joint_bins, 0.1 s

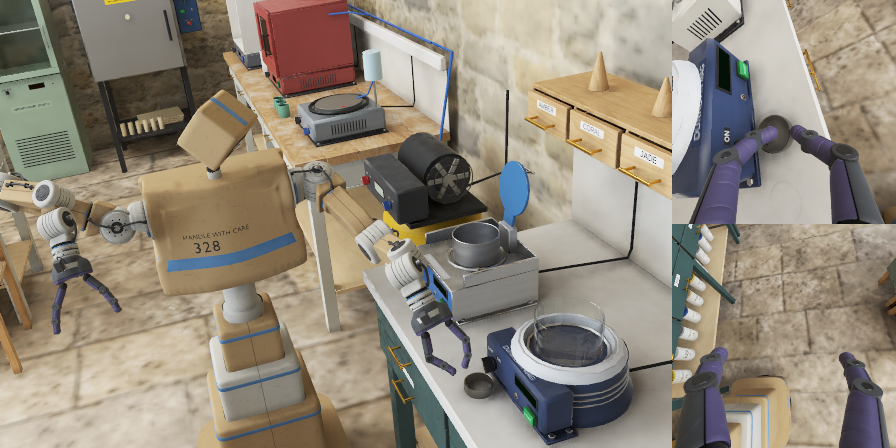R joints 19 119 16 141 -60 17 -106, 344 -372 201, 56 10 -82, -8 -98 -17, 126, tips 0 -74 146, 0 74 147. L joints 68 18 -17 47 -28 -69 102, 701 401 68, 62 23 -75, -16 -90 -41, 13, tips 0 15 146, 0 -15 146. Torso joints 446. Camera 1836 -64 1047, -88 18 -44, 26 96 -12

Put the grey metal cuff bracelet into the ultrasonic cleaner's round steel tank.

128 128 128 128 128 128 128 255 128 128 128 128 128 128 131 127 125 120 131 132 125 28 128 128 128 128 128 128 128
